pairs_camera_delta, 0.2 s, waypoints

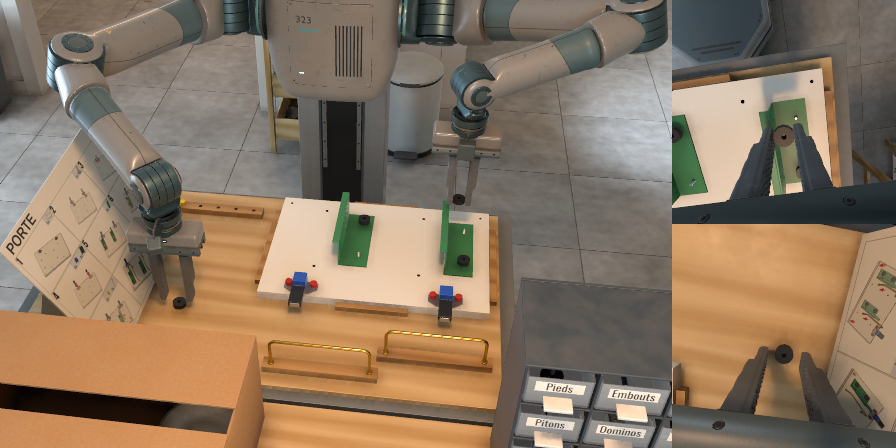R -302 130 1529, 1 76 65, -99 -6 9, 40. L 249 -54 1628, -1 76 65, 99 9 -10, 25. Base. Camera 1935, -1 -76 -65

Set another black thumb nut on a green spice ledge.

R: position x=+0 y=+0 z=+0 | L: position x=+19 y=+37 z=+25 rotation rx=-0.2 ry=+0.5 rz=-0.4 grip=-24 | base forward=+0 left=+0 turn_left=+0.0
